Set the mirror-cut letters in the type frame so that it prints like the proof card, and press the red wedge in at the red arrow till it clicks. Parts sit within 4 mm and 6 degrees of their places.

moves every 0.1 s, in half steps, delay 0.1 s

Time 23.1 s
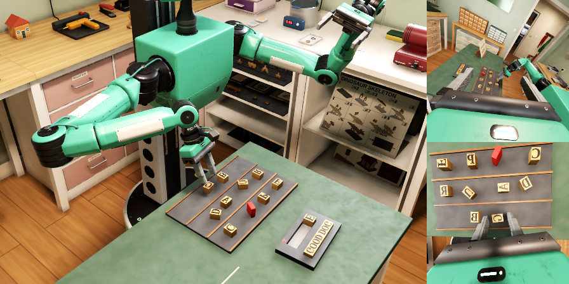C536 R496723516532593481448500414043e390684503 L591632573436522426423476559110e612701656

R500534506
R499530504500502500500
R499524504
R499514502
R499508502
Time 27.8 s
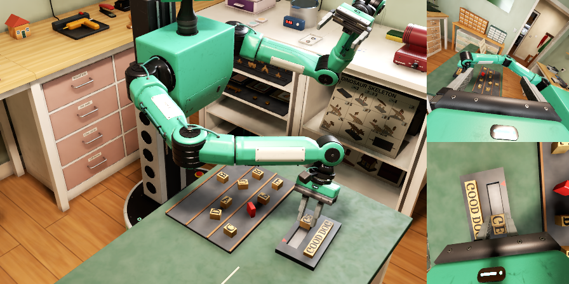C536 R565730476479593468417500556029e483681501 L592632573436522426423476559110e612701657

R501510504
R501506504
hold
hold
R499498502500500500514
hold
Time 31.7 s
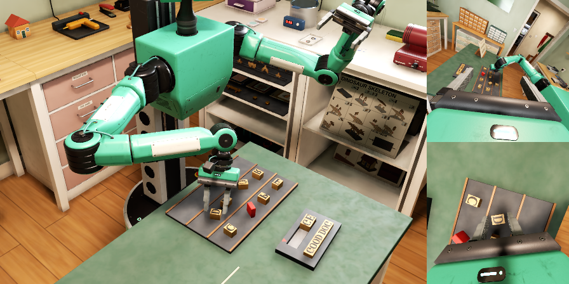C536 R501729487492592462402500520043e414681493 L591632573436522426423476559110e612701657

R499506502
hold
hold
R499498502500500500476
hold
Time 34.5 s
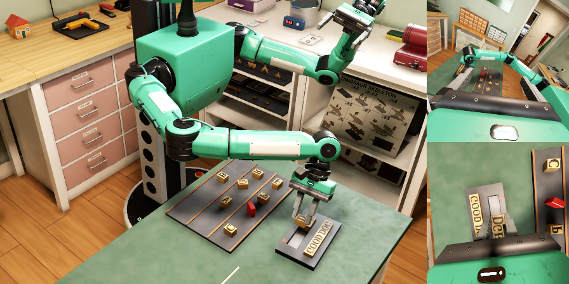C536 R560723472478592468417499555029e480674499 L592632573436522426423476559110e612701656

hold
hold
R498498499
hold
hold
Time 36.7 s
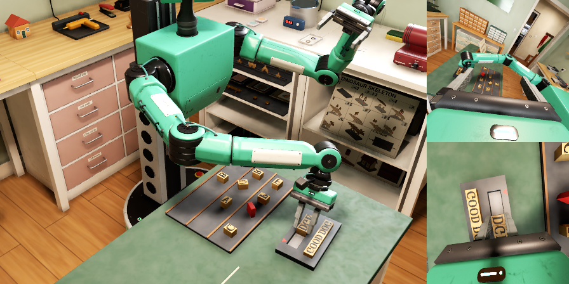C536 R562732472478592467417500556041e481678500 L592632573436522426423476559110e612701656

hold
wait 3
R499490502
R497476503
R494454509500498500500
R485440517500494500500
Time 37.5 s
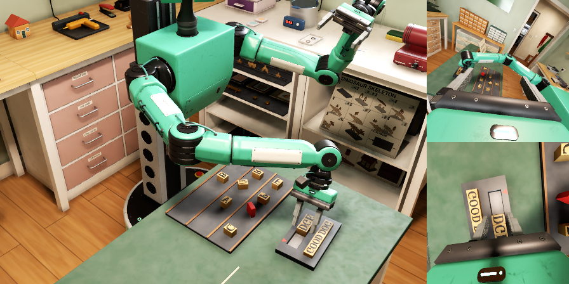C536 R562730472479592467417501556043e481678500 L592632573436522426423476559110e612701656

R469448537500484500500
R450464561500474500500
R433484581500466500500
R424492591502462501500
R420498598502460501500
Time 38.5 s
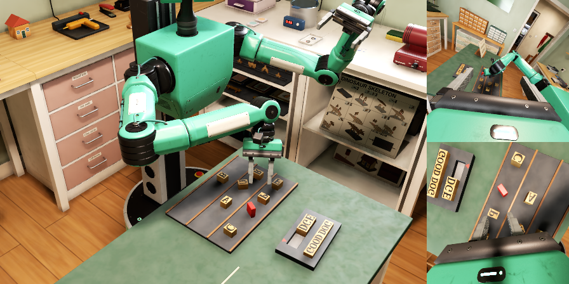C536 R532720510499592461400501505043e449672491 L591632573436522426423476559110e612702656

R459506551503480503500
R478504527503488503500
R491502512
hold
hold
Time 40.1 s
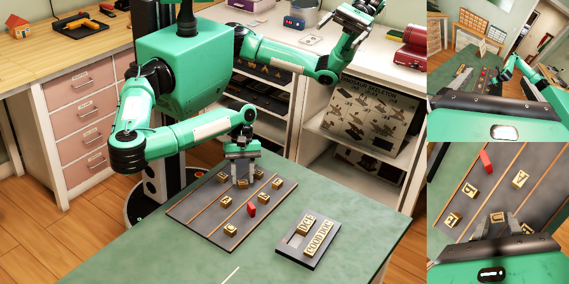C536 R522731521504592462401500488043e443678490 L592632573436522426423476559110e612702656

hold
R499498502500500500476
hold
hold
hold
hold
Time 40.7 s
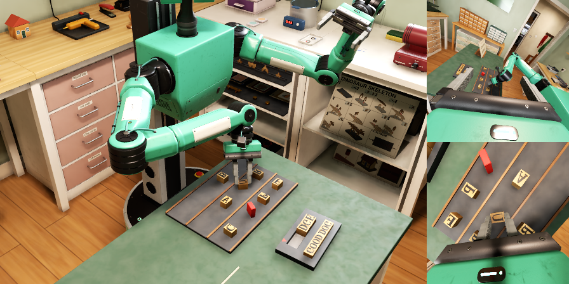C536 R522732521504593462401500488029e443679490 L592632573436522426423476559110e612702656

hold
R498490501
R498478501
R500456500e498478499
R502440499500496500500e499470502
R509448490500484500500e491474502
R517468476500466500500
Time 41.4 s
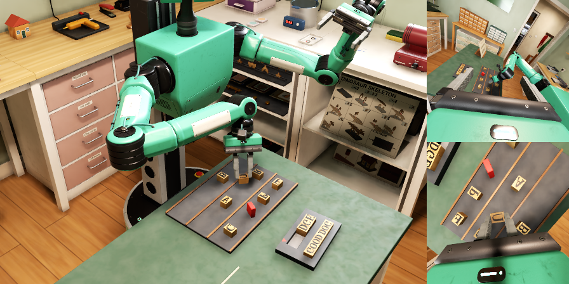C536 R522724520505592462401500487029e443674491 L592632573436522426423476559110e612701656

R528484456500444500500
R538494444501426498500
R544500435501414498500
R547500432501408498500
R548500430500408500500e473510501
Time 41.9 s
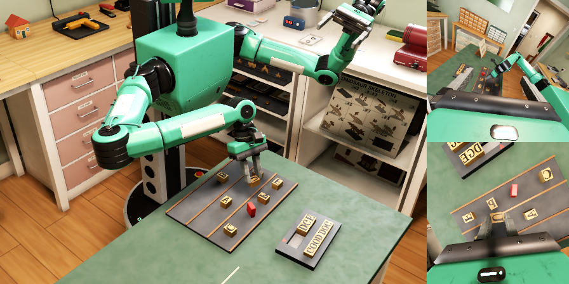C536 R531720509523593471422500438029e432675491 L591632573436522426423476559110e612701656

R547500432501408498500
R547500432501408498500
R547502434501408498500
R549500432501408498500
R549502432501408498500
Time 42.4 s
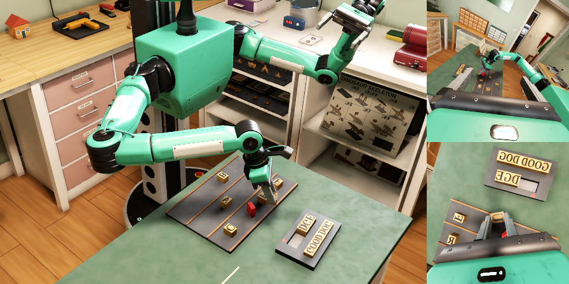C536 R543720490537593498494501400029e431678491 L591632573437522426423476559110e612701657

R549504434500408500500
R546510438498410499500
R542516445499418498500
R535518454501430498500
R523512469498452499500
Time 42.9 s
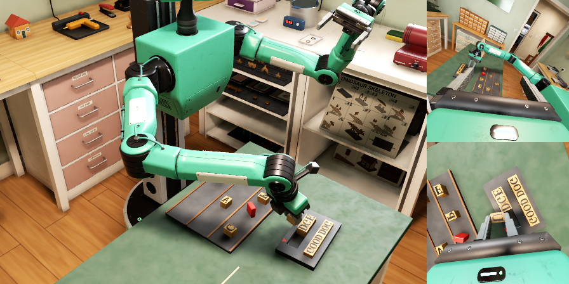C536 R556722472528592526567501426029e454682491 L592632573436522426423476559110e612701657

R510506486498474501500
hold
R498498501
R499498502
hold
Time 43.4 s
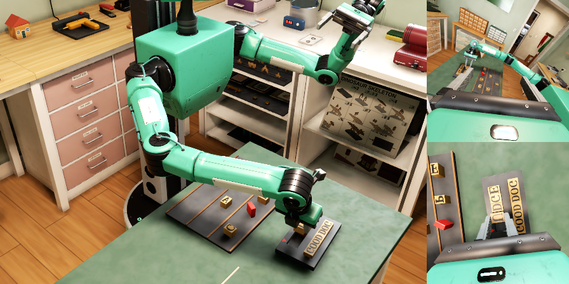C536 R559724468521592532583500444029e465682494 L591632573436522426423476559110e612701657

hold
hold
R499502502
R499510502499498498500
R497516503
R497520503
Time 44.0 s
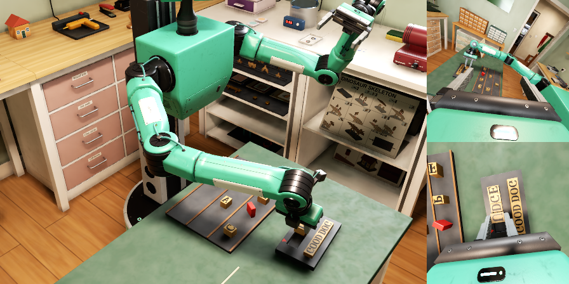C536 R559725468521592531583500444029e465683494 L592632573436522426423476559110e612701657

R498518501
R499516502
R499512504
R501510504
R501512504
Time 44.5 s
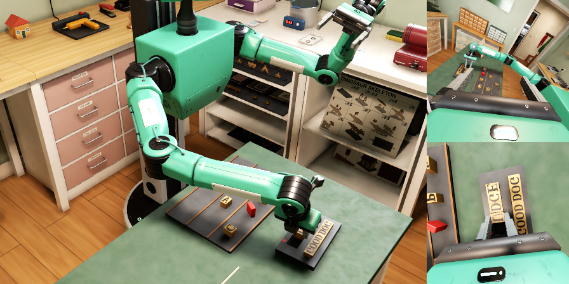C536 R559729468522592531583499444029e465685494 L591632573436522426423476559110e612701657

R503510505
hold
hold
hold
R499498502500500500514
hold
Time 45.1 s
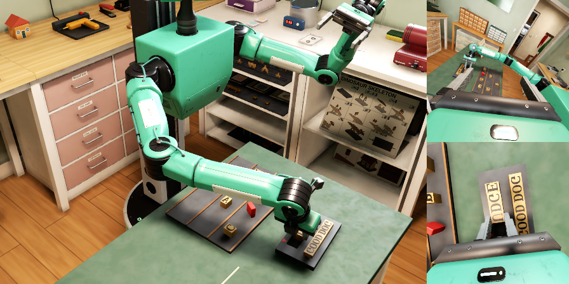C536 R559732468522592531583499444029e465686494 L591632573436522426423476559110e612701657

hold
R499498504
hold
hold
hold
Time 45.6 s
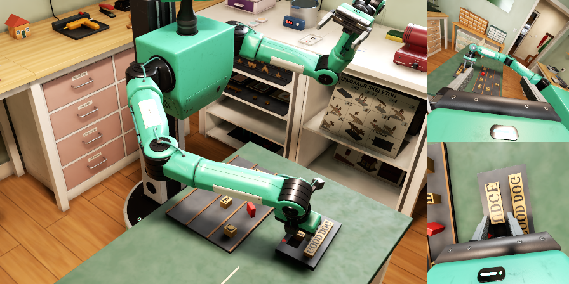C536 R560732468522592531583500444043e465686494 L591632573436522426423476559110e612701657

R499488502
R499476504500502500500
R498454508500506500500
R495440517500514500500
R491444541500536500500
R486464567501560498500
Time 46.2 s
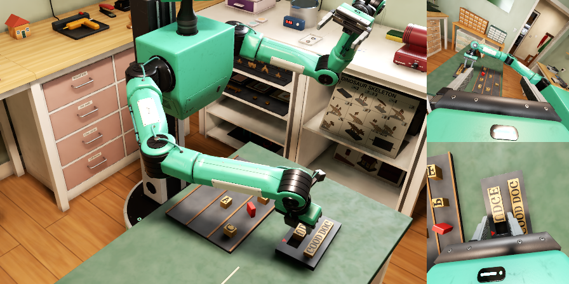C536 R559724470523592530580500440043e463683493 L592632573436522426423476559110e612701657

R481480584501576498500
R481490592500584500500
R482496597500586500500
R482498597501586498500e463484498
R480500596501586498500e484482500
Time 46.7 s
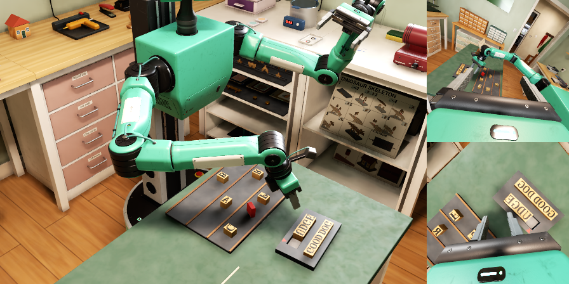C536 R555719491537592510526499404043e443680490 L591632573436522426423476559110e612701657

R481500594501584498500e512482501
R483504595501584498500e532482503
R484506589501578498500
R485510577500568500500
R491504547500544500500
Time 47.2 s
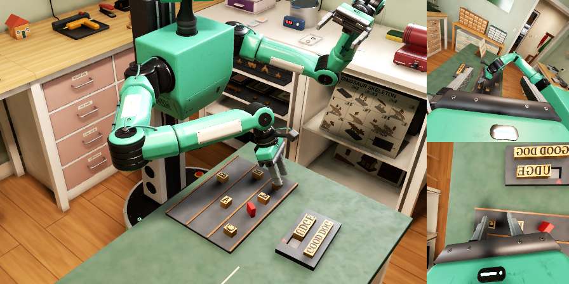C536 R550721515535592481454500411043e445676491 L592632573436522426423475559110e612702656

R493504525500524500500
hold
R497500503
hold
R499498502
hold
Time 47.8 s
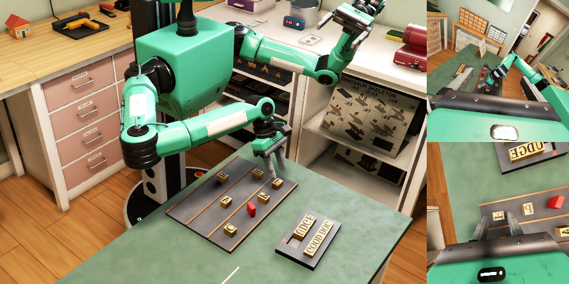C536 R549722521531592474435500424043e451675491 L592632573436522426423476559110e612701656

hold
R499508502
R499520502
R500530500
R498532499
R498528499
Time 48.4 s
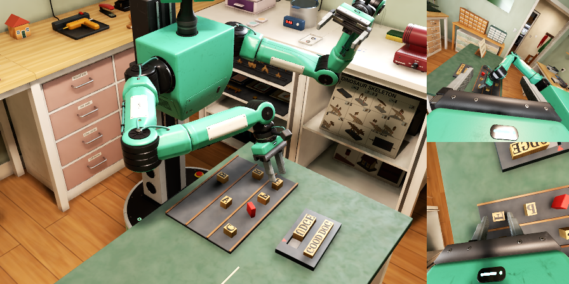C536 R549727521530592474436500424043e452677491 L592632573436522426423476559110e612701656

R499522502
R499514502
R499508502
hold
R498500501
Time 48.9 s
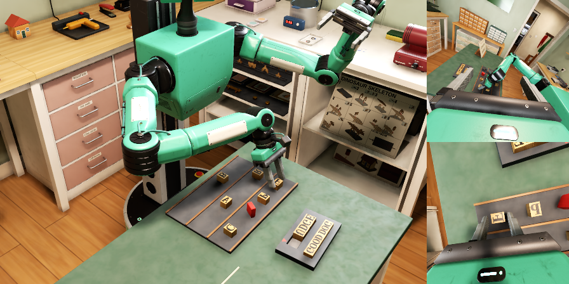C536 R549732521531592474436500424043e452680491 L592632573436522426423476559110e612701656

R498498501502502501476
hold
R499498502500500500500
hold
hold
hold
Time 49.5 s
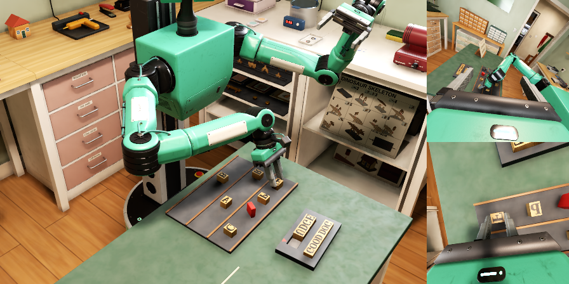C536 R549732521530592474435500424029e452680491 L592632573436522426423476559110e612701656

R498490501
R498476501
R500456500
R501440496500496500500e501468502
R503448482500484500500
R502466463500468500500
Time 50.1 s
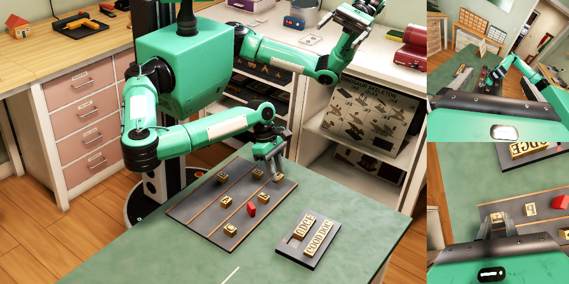C536 R549724521530592475436500423029e451676491 L592632573436522426423476559110e612701656

R505486435500446500500
R509496413500428500500
R510500401502420499500
R510500401501418498500
R512498402501416498500
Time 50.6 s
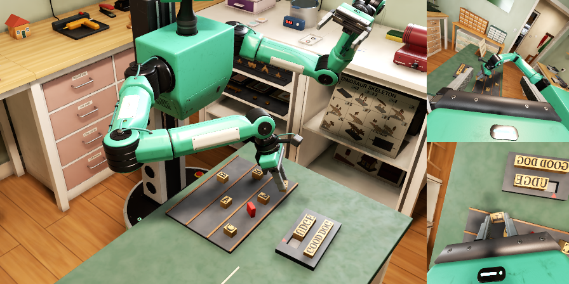C536 R551720503538592493482501402029e440678490 L591632573436522426423476559110e612701657

R512500402498414499500
R512504402498414499500
R511508399500412500500
R510514409500420500500
R510516424499430498500
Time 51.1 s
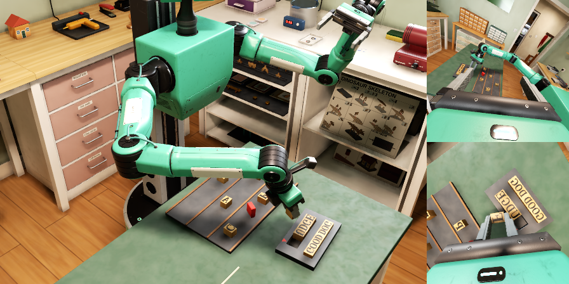C536 R555721476533592523555501417029e449682491 L591632573437522426423476559110e612701657

R505514450498450499500
R501506473498472501500
R498500491498488501500
hold
hold
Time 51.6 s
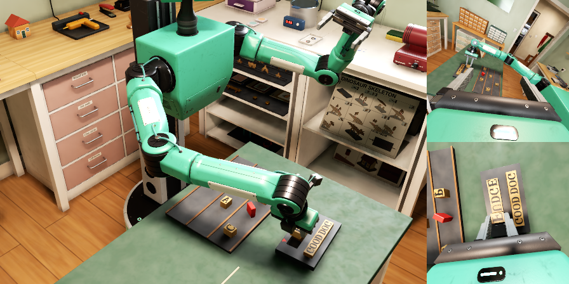C536 R556724463522592533583500444029e465683494 L592632573436522426423476559110e612701657

R499498502
hold
hold
R498504501499500498500
R498512501
R498518501
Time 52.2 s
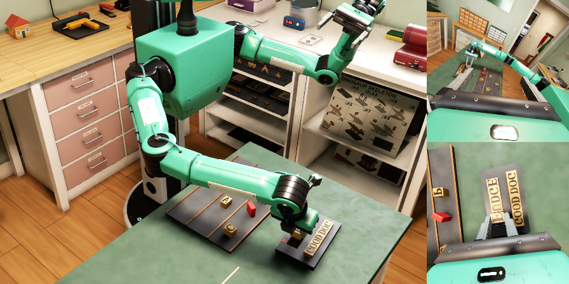C536 R556724463523592533583499444029e464683494 L592632573436522426423476559110e612701657

R499520502
R499518502
R498514501
R499512504
R498512506
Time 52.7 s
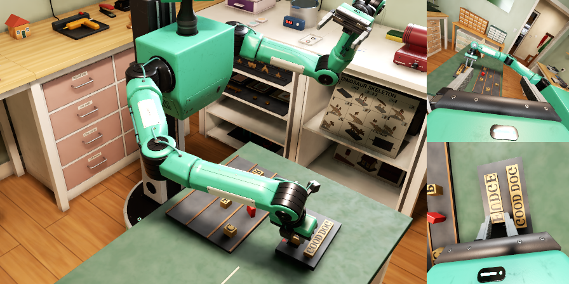C536 R556729463523592533583499444029e464685493 L592632573436522426423476559110e612701657

R500512506
R503508505
hold
hold
R499498502500500500514
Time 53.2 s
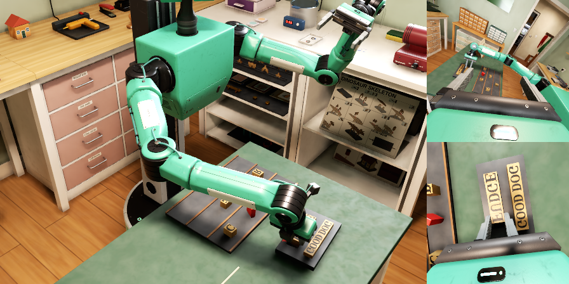C536 R556732464523592533583499444029e464686493 L591632573436522426423476559110e612701657

hold
hold
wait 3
R499486504
R497472503
R494444509498504499500e495470497
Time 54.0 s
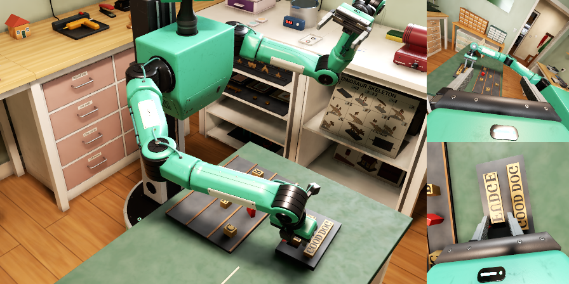C536 R556731464523592533583500444043e464686493 L592632573436522426423476559110e612701657

R483426516500510500500
R462432535500522500500
R437458556500536500500
R416482575500548500500
R404494586500554500500
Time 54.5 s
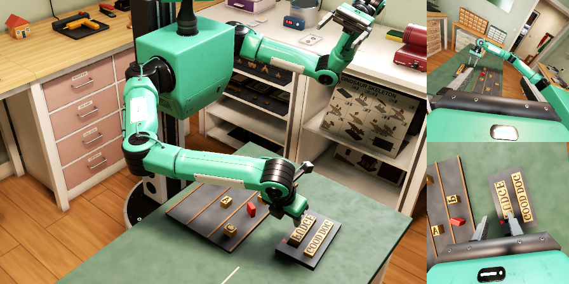C536 R549718470527592528573499432043e449680491 L592632573436522426423476559110e612701657

R409502585502550501500
R424506573502544499500
R450506549502530501500
R472504528502516501500
hold
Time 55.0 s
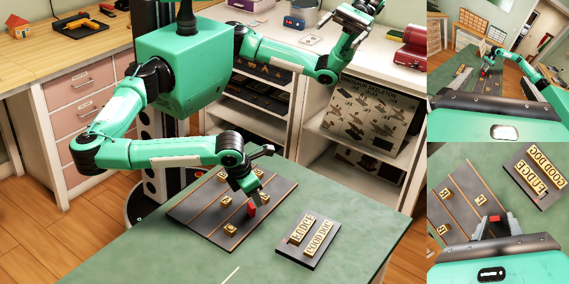C536 R529718489537592515540499408043e417681493 L591632573436522426423476559110e612701657

R497500505
hold
hold
hold
R499508502
R501518504500502500500
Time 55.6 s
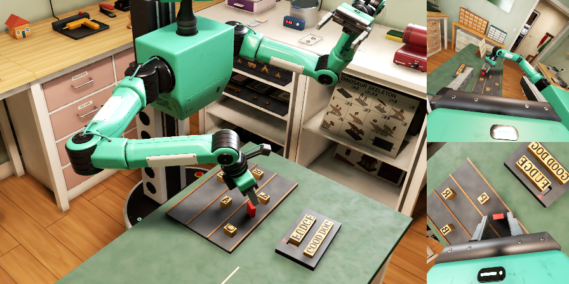C536 R527719491537592515538500407043e416681493 L591632573436522426423476559110e612701657

R499526504
R499528504500502500500e498500499
R499526504e500500500
R499520504
R499514502
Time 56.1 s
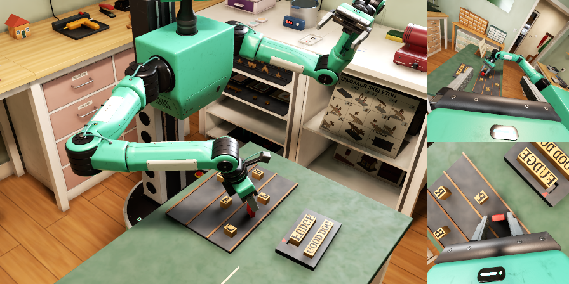C536 R527725491537592515537500407043e415682493 L591632573436522426423476559110e612701657

R499506502
hold
R499498502
R499498502498500499476
hold
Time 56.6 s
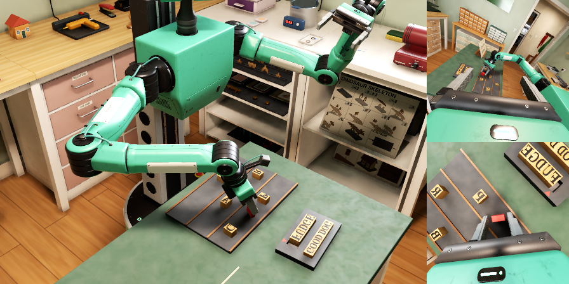C536 R527727491537592515537500407043e415683493 L591632573436522426423476559110e612701657

hold
hold
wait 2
R499488502
R499476502
R502454501
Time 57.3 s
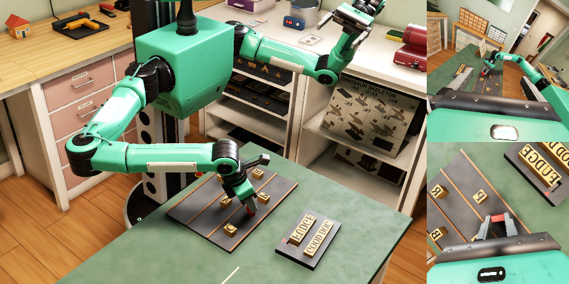C536 R527726491537592515537500407029e415683493 L591632573436522426423476559110e612701657

R504440499500498500500
R514448487500490500500
R529466470500482500500
R549486447502470501500
R567498429500458500500
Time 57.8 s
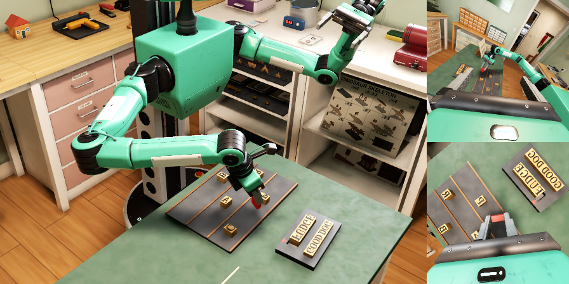C536 R531715486536592518545500411029e420680492 L591632573436522426423476559110e612701657

R576508419500452500500
R574512418498452499500
R568516425498456499500
R558520439498462499500
R538516460498474499500
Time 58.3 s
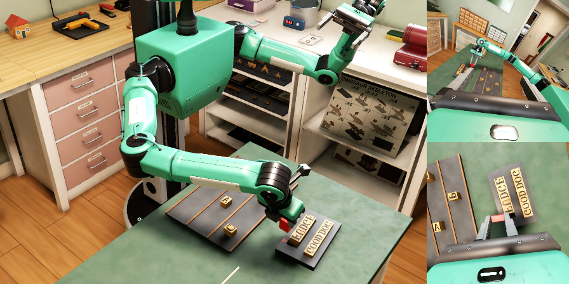C536 R550718465526591532577501436029e451681491 L592632573436522426423476559110e612701657

R520508480498486499500
R504500493
hold
hold
hold
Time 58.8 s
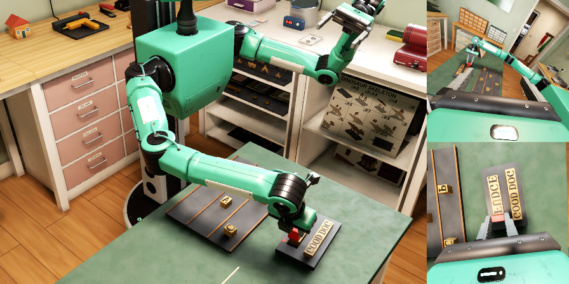C536 R554720460523591533583500444029e464681494 L591632573436522426423476559110e612701657

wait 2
R499504502498500499500
R499510502
R498516501
R498518501
R499518502
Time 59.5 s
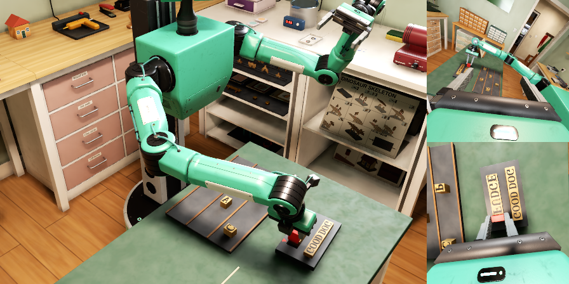C536 R554722460523592533583499444029e464682493 L592632573436522426423476559110e612701657

R499516504
R499514504
R498512501
R499514502
R499514502
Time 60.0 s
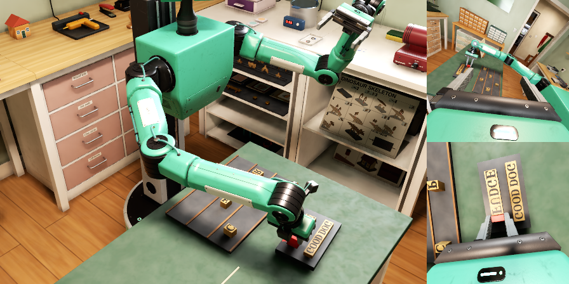C536 R554727460523592533583499444029e464684493 L591632573436522426423476559110e612701657

R499518502
R499524502
R499526502
hold
hold
